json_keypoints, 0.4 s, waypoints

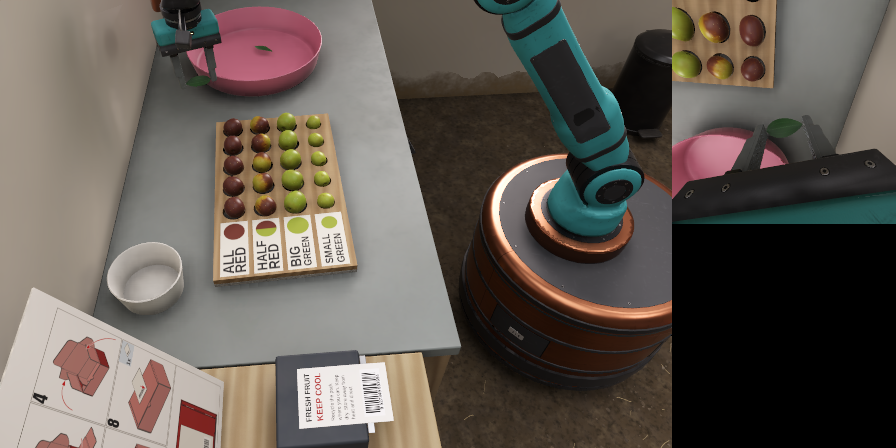R 968 11 106, 0 -1 -100, 91 42 0, 50. Camera 703 902 721, -1 -64 -77, -100 1 0
{"arm": {"points": [968.0, 12.5, 226.0, 936.2, -3.2, 106.1, 999.8, 25.8, 105.8]}}

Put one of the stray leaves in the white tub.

{"arm": {"points": [978.3, 178.9, 225.5, 943.6, 179.5, 105.7, 1012.2, 176.6, 105.4]}}
